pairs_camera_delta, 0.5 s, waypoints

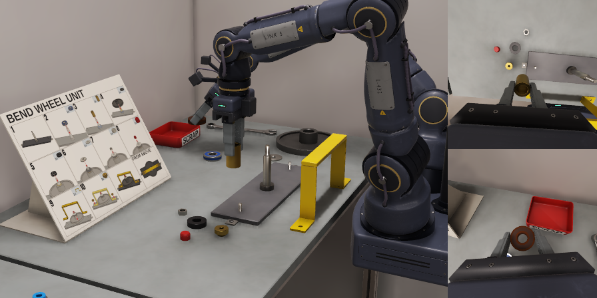R -77 -92 1987, -63 70 33, 13 -32 94, 51. L 21 -3 1484, 0 95 32, 45 -29 84, 31. Base. Camera 1527, -1 -94 -33

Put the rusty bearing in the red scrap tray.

R: position x=-53 y=-11 z=+92 rotation rx=+0.1 ry=+16.4 rz=+6.0 grip=-9 | L: position x=+0 y=-1 z=+0 grip=-10 | base forward=+0 left=+0 turn_left=+0.0
